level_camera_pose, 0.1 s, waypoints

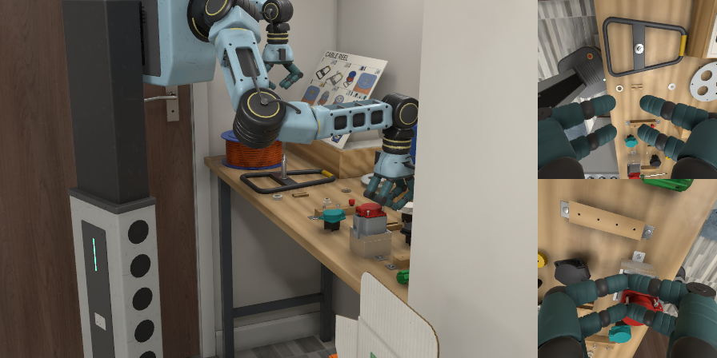R 259 469 1381, -5 100 2, -81 -3 -59, 0, tips 19 -6 109, 19 7 109, -19 6 110, -19 -7 110. L 23 285 1894, 0 100 1, 95 0 30, 22, tips 19 19 109, 19 -19 109, -19 -19 109, -19 19 109. Base. Camera 575, 0 28 96, 100 1 0
R565617595495600502419497441000t500500500i500500500m500500500r500500500 L506571724500600501595500530022t500500500i500500500m500500500r500500500 B500500500

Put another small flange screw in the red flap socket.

Rt500502499i500499499m500497498r500503498 L506571724500600501596500529022
